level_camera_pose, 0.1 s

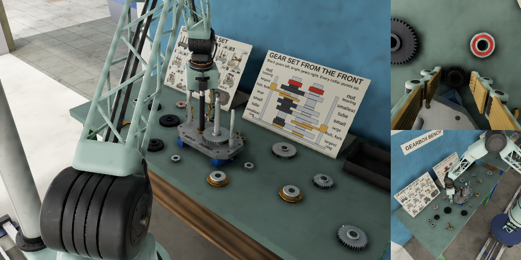R 22 767 1227, 0 100 0, 99 0 12, 61. Camera 798, 0 55 83, 100 0 0
R506692557500600500599500512061

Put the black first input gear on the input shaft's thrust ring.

R506693557500600500599500512061
